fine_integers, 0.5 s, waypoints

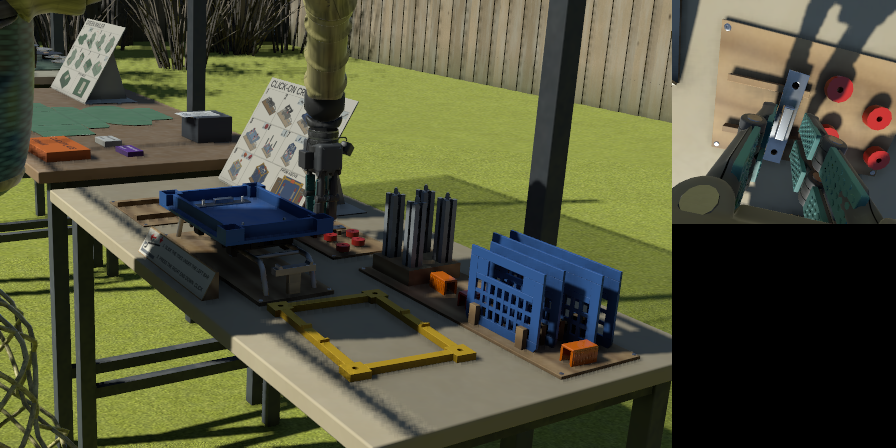R 798 94 60, 1 -1 -100, -2 -100 1, 26. Base. Camera -112 -1554 562, 48 83 -27, 87 -49 5
79822,9361,5968,31298,-262,150,2622,0,0,0

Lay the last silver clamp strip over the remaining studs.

79960,9488,3653,31298,-394,142,2621,21,0,3
